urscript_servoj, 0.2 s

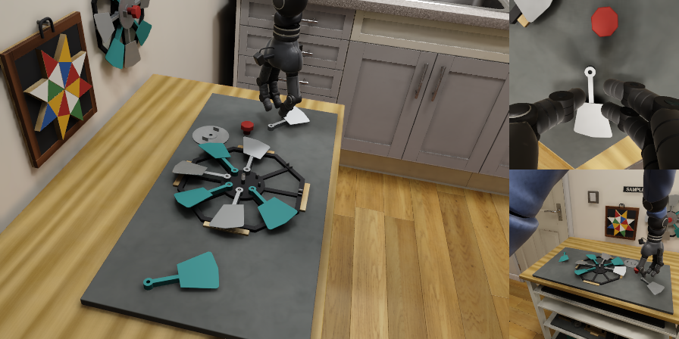R joints -7 139 -53 116 -20 24 -172, 350 -814 77, -1 -1 -100, 20 -98 1, 19, tips 0 -22 177, 15 20 178, -15 20 178. Torso joints 577. Base. Camera 804 35 609, -34 -71 -61, -92 38 7
servoj([-0.1139, 2.4234, -0.9303, 2.0178, -0.3480, 0.4221, -3.0013])
rq_move(223)
set_thumb([0.000, -0.022, 0.177])
set_index([0.015, 0.020, 0.178])
set_middle([-0.015, 0.020, 0.178])
set_torso([0.577])
set_base([0.000, 0.000, 0.0000])

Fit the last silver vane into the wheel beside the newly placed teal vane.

servoj([-0.1170, 2.4157, -0.9297, 2.0212, -0.3472, 0.4112, -3.0001])
